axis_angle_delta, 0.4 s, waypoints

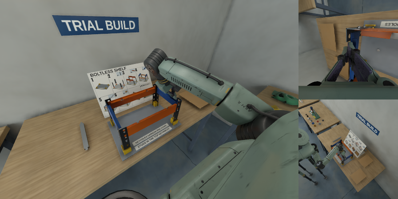R 529 -409 189, 0 -55 -84, 1 84 -55, 0. Base. Head -33 38. Camera 225 -45 511, 66 -44 -61, -55 -83 0

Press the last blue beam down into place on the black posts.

position: 0.2 0.5 1.0; rotation: 0.87 0.49 0.02 1.3; gripper: 0.5
base: 0.0 0.0 0.0
